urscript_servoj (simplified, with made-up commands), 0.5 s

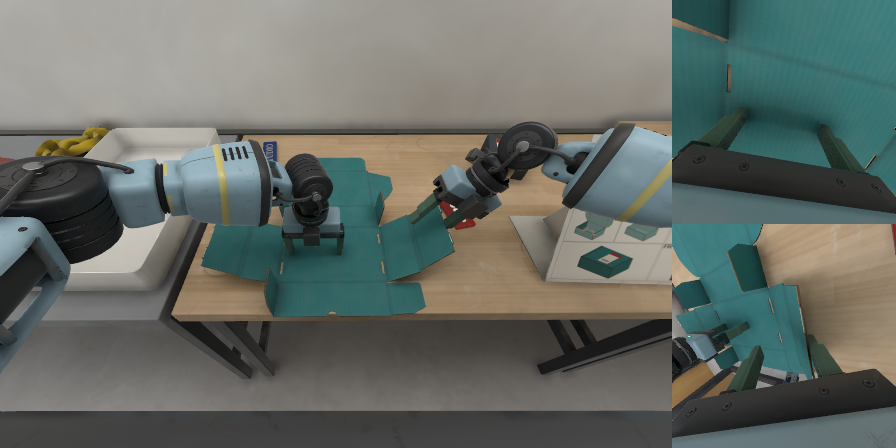R joints 108 50 -89 94 -72 65 -142, 532 -189 907, -1 50 -86, 0 -86 -50, 60. L joints 109 15 -102 81 -95 75 -112, 529 48 815, 0 0 -100, 1 -100 0, 99. Torso joints 414. Base. Head 0 50. Camera 185 0 1317, 64 0 -77, 0 -100 0
right: servoj([1.8865, 0.8720, -1.5582, 1.6481, -1.2537, 1.1377, -2.4712])
right: rq_move(117)
left: servoj([1.9050, 0.2619, -1.7815, 1.4137, -1.6502, 1.3149, -1.9536])
left: rq_move(25)
set_torso([0.414])
set_base([0.000, 0.000, 0.0000])
set_head([-0.0006, 0.8729])

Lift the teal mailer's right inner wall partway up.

right: servoj([1.8668, 1.1017, -1.5914, 1.9398, -1.3404, 1.1066, -2.4001])
right: rq_move(46)
left: servoj([1.8865, 0.2573, -1.7907, 1.3984, -1.6585, 1.2995, -1.9627])
left: rq_move(24)
set_torso([0.415])
